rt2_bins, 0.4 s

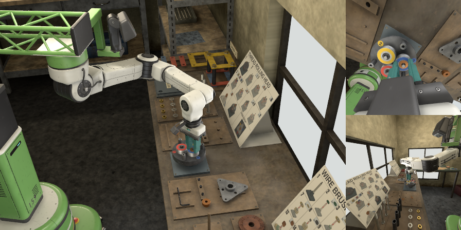R 754 71 909, 0 0 -100, 84 -54 0, 27. Base. Camera 944 -1156 1962, -17 80 -58, 98 18 -5

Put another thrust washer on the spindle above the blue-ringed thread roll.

0 127 129 132 128 128 128 147 128 128 128
